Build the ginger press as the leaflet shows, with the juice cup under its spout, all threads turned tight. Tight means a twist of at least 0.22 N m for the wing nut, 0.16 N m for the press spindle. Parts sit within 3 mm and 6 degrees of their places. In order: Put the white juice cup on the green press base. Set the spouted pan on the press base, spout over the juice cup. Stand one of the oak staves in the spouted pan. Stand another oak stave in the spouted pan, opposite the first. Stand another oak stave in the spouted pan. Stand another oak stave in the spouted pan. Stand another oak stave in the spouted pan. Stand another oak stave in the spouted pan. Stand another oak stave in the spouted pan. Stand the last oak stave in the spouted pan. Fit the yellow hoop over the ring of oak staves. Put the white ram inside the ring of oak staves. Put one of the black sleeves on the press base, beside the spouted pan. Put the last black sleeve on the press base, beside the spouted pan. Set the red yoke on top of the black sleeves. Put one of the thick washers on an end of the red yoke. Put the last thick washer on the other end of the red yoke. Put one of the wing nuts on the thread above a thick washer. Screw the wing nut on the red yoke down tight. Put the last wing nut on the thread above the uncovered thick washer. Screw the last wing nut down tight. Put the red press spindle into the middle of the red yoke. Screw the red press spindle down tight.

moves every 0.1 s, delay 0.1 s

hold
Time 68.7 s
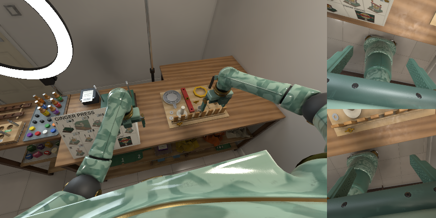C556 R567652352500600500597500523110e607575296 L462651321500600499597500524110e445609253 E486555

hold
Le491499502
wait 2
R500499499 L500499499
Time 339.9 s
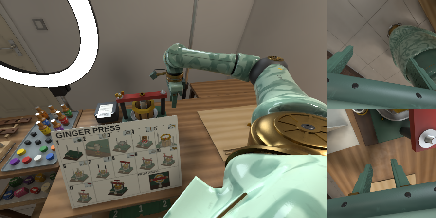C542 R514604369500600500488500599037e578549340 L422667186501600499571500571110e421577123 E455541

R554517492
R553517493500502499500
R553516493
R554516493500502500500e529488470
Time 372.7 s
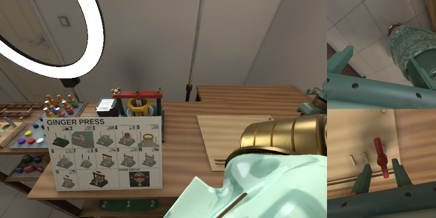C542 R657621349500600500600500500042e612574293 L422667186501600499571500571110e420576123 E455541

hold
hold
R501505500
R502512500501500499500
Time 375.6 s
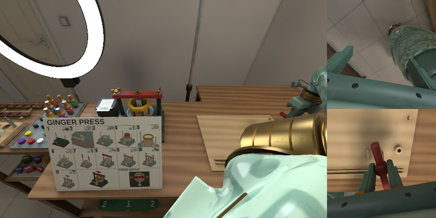C542 R639612351502600501597498525022e613576285 L422667186500600499571500571110e421577123 E455541

R449479507500483501500
R449478508500483501500e505483505
R450477508499483501500e503483511
R450477508499483501500
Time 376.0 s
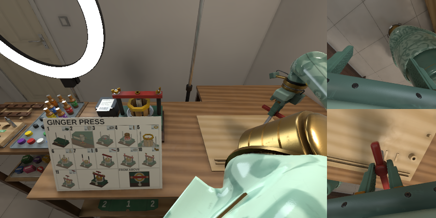C542 R617603354502600501587498549022e616568284 L422667186500600499571500571110e421576123 E455541

R450478508500483501500
R450478509500482501500e498483522
R450478509499482501500
R450479510499483501500
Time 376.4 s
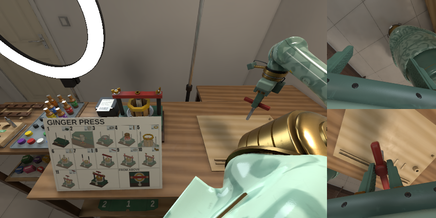C542 R596593358501600501572499570022e616560292 L422667186500600499571500571110e421577123 E455541

R450480510500482501500
R450480510500482500500
R450480510500483500500
R449481510500483501500
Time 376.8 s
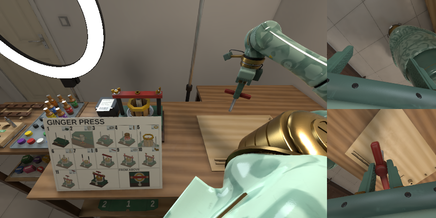C542 R574585362501600500551499586022e612551305 L422667186500600499571500571110e420576123 E455541

R449483511500482501500
R450484511500482500500
R450484511500483500500
R449485511500483501500
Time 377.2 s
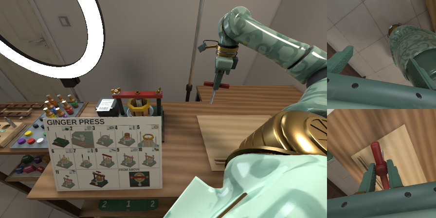C542 R552577367501600500526500597022e602545321 L422667186500600499571500571110e420576123 E455541

R449487511500482501500
R450488512501482500500e461489529
R449489512501483500500e460487525 Le502501500
R449491512500483501500e458487522
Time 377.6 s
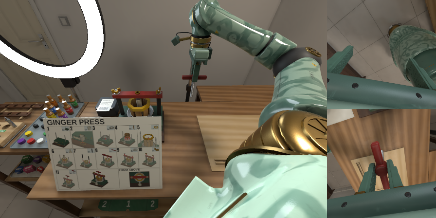C542 R529572372501600500499500600022e586541335 L422667186500600499571500571110e421577123 E455541

R449492514501483501500
R449494514501483500500
R449496513501483500500
R449497514501484501500
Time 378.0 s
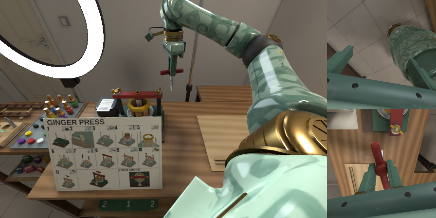C542 R506569378501600499473501596022e566536344 L422667186501600499571500571110e421577123 E455541

R449500514501484501500
R449502514501483500500
R451504514501482500500
R455505514501483501500
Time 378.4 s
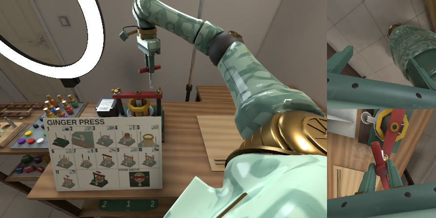C542 R483569384501600499449501586022e542535348 L422667186500600499571500571110e421577123 E455541

R468507510501485501500
R481507506501488500500
R493506504501493500500
R499506502
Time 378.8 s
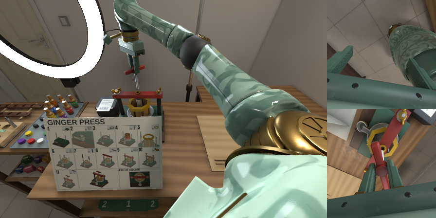C542 R468572388500600499430501572022e523537345 L422667186501600499571500571110e421577123 E455541

hold
hold
hold
hold
hold
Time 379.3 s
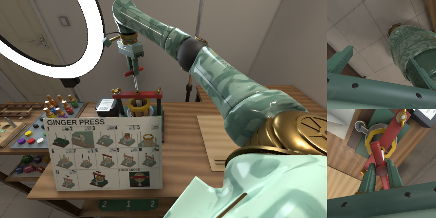C542 R467574389500600499429500571022e522538345 L422667186501600499571500571110e421577123 E455541

R502499500
hold
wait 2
R501500500
R501502499
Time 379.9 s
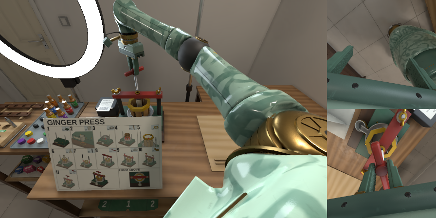C542 R468574389500600499429501571022e523538345 L422667186501600499571500571110e421577123 E455541

R500503498
R500504498
R500504499
R500504499
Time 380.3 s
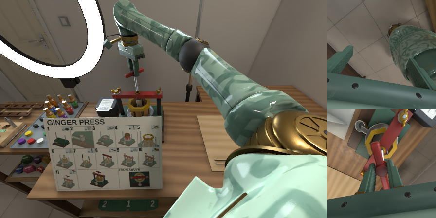C542 R468576388500600500429500571022e523539346 L422667186501600499571500571110e421577123 E455541

R501505499
R501505499
R500504500
R500504500
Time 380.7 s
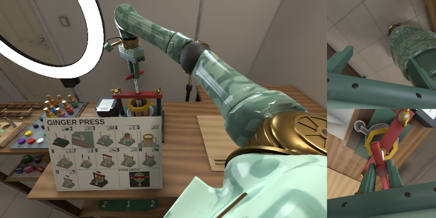C542 R468578388500600500429500571022e524541346 L422667186501600499571500571110e421577123 E455541

R500504499
R500504499
R501504500
R501505500
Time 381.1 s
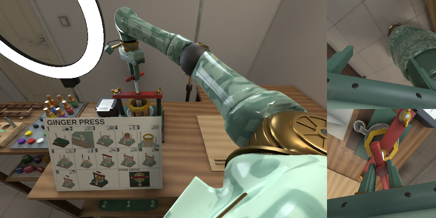C542 R468580388500600499429501571022e524542346 L422667186501600499571500571110e421577123 E455541

R500505500
R500504500
R500504499
R500504499
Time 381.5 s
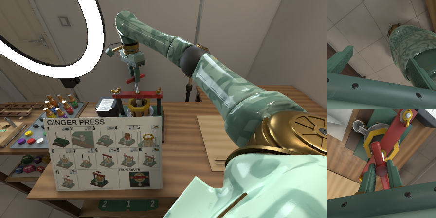C542 R468583388500600499429500571022e525543346 L422667186501600499571500571110e421577123 E455541

R501504500
R501504500
R500504499
R500504499
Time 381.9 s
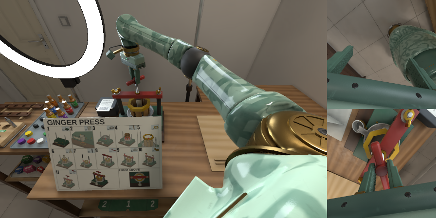C542 R468585388500600499429501571022e525544346 L422667186501600499571500571110e421577123 E455541

hold
R500499500
hold
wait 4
R501499500500523500500
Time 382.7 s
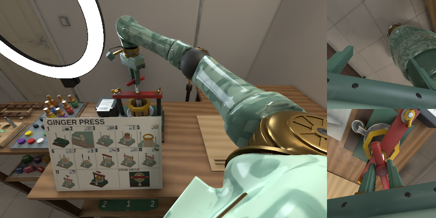C542 R468586388500600500429500571022e525545346 L422667186501600499571500571110e421577123 E455541

R501499500500547500500
R501499500500555500500
R501499500500551500540
R501499499500532500540
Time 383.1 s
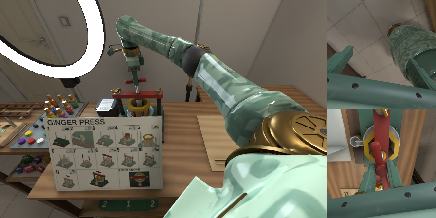C542 R468586388500600500487500599023e526543346 L422667186501600499571500571110e421577123 E455541

R500500499500511500540
R500500500500501500527
hold
hold
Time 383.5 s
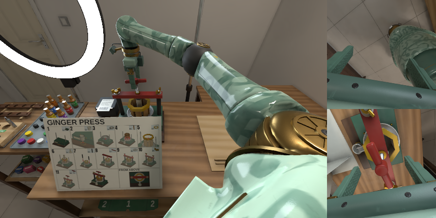C542 R468586388500600500506500600090e526542346 L422667186501600499571500571110e421577123 E455541

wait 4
R499500499
hold
hold
hold
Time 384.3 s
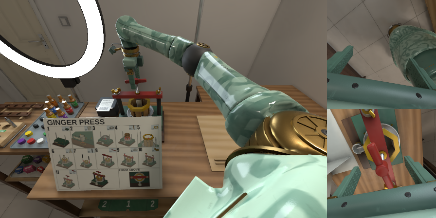C542 R468586388500600500505500600090e526542346 L422667186501600499571500571110e421577123 E455541

R505499492
R512499484
R521500476
R525500469
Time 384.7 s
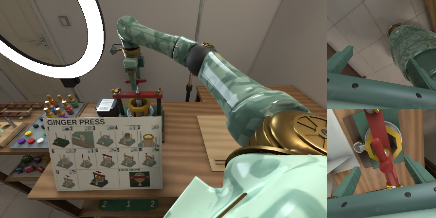C542 R470586385500600500505500600090e531542347 L422667186501600499571500571110e421577123 E455541

R511500462
R490500461
R469500474
R458500492
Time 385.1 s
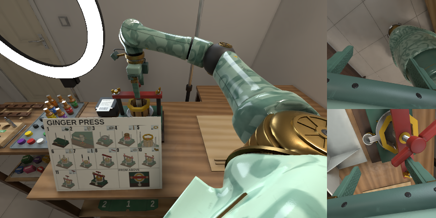C542 R473586370500600500505500600090e542542348 L422667186500600499571500571110e421577123 E455541

R462500514
R474499531
R497500537
R519500536
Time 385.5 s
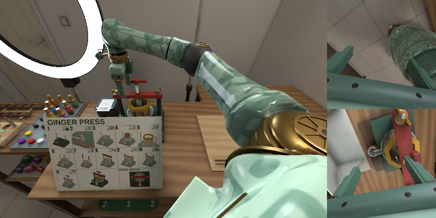C542 R458586374501600499505501600089e524542346 L422667186501600499571500571110e421577123 E455541

R537500522
R544500503
R536500481
R521500465
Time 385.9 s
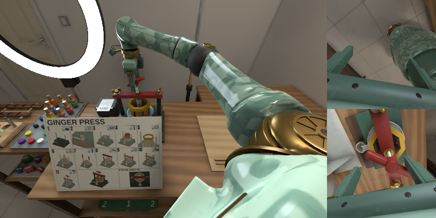C542 R471586383500600500505500600090e533543348 L422667186501600499571500571110e421577123 E455541

R497500461
R476500467
R462500483
R458500503
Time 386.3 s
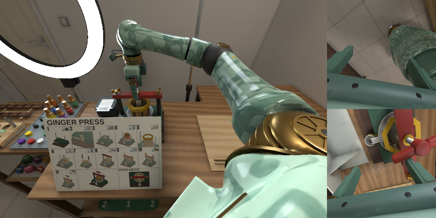C542 R471586369500600500505500600090e539543348 L422667186500600499571500571110e421577123 E455541

R468500523
R486500537
R511500537
R531500527
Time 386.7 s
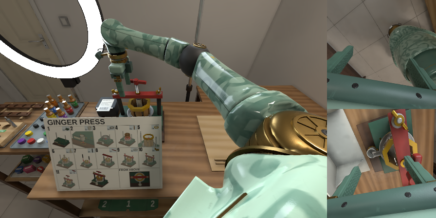C542 R458587377501600499505501600089e523542346 L422667186501600499571500571110e421577123 E455541

R543500510
R543500492
R528500473
R508500461
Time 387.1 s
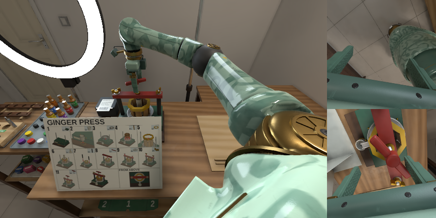C542 R473587381500600500505500600090e537543348 L422667186501600499571500571110e421577123 E455541

R484500464
R466500477
R458500496
R461500514
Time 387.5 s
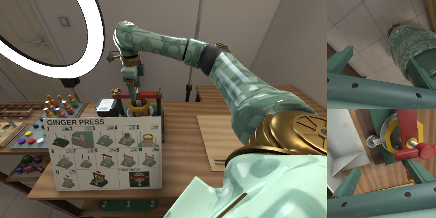C542 R468587368500600500505500600090e537543348 L422667186500600499571500571110e421577123 E455541

R478500531
R500500540
R523500533
R539500518
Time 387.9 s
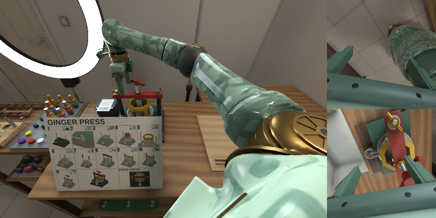C542 R459587379500600499505501600089e522543346 L422667186501600499571500571110e421577123 E455541

R543500497
R537500480
R518500466
R496499460
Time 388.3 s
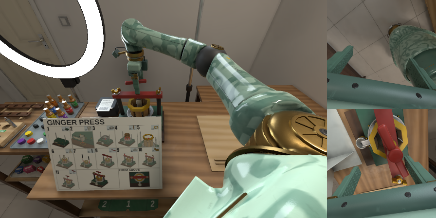C542 R475587379500600500505500600090e539544348 L422667186501600499571500571110e421577123 E455541

R474496470
R459491487
R459486508
R470484525
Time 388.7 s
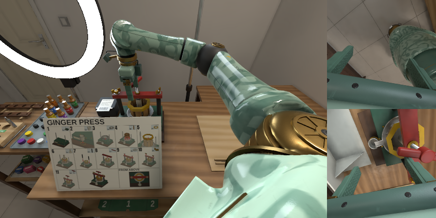C542 R466585368500600500505500600090e534542348 L422667186500600499571500571110e421577123 E455541

R493489532
R515496532
R525499532
R524500530
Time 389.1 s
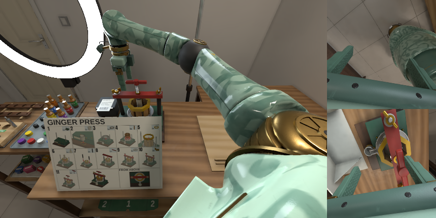C542 R461581380500600499505501600090e524540346 L422667186501600499571500571110e421577123 E455541

R514500518
hold
R501499500
hold
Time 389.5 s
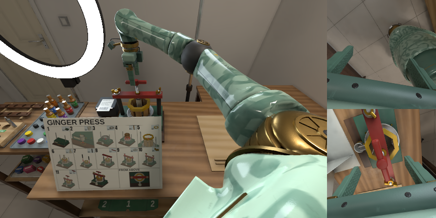C542 R468581388500600499505501600090e525540346 L422667186501600499571500571110e421577123 E455541

hold
hold
R500506501501498500460
R501512501501496500500
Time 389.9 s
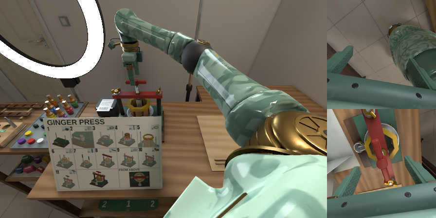C542 R468581388500600500505500600090e525540346 L422667186501600499571500571110e421577123 E455541

R501514500500496500500
R500512501500497500500
R500507500500498500500
hold
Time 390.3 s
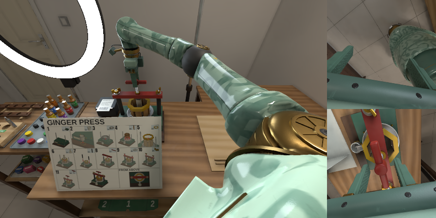C542 R468587388500600500499500600050e526543346 L422667186501600499571500571110e421577123 E455541

hold
R501499500500500500460
R500500500500500500460
R500500500500500500468
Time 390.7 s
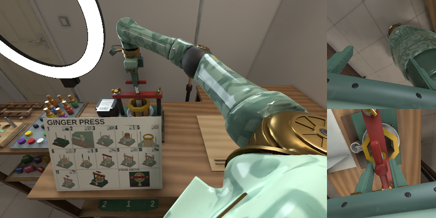C542 R468587388500600500499500600023e526544347 L422667186501600499571500571110e421577123 E455541

hold
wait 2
R500500500501511501500
R500500500501531501500
R500500501500544500500
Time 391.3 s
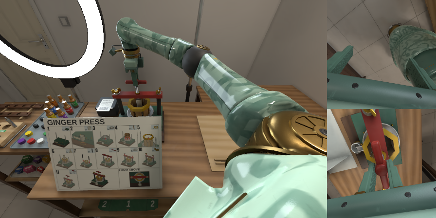C542 R468587388500600500506500600022e527543347 L422667186501600499571500571110e421577123 E455541

R500500501500548500500
R500500501500549500500
R500500500500549501500
R500500500500549501500
